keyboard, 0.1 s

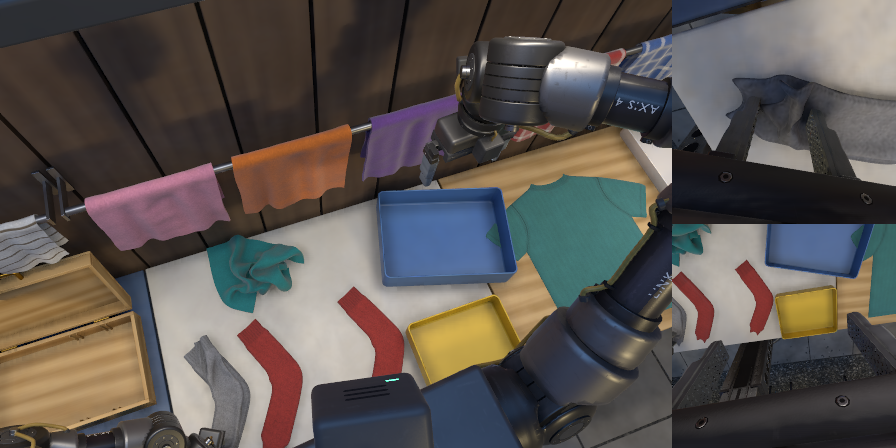R 199 677 413, 0 100 0, 92 0 39, 110. L -267 1262 -5, 0 100 4, 15 -4 99, 44. Camera 1284, 0 91 42, 100 0 0

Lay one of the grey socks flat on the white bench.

L> s1 z2
